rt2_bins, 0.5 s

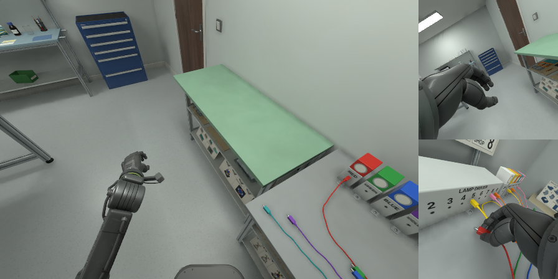R 78 -686 920, 16 -22 -96, -64 -77 7, 7, tips 13 29 104, 21 48 106, 5 49 105, -9 35 47, -18 35 42. L 462 235 1016, 52 -3 -85, -76 -48 -45, 21, tips 13 -22 105, 20 -57 105, 6 -56 105, -8 -34 55, -18 -33 50. Base. Head 0 48. Camera 129 -1 1513, 67 0 -74, 0 -100 0

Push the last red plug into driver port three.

0 132 127 128 127 127 74 255 128 128 128 128 128 128 128 128 128 128 128 128 128 128 128 128 128 128 128 128 128 188 128 128 128 128 128 128 128 128 128 128 128 128 128 128 128 128 128 128 128 128
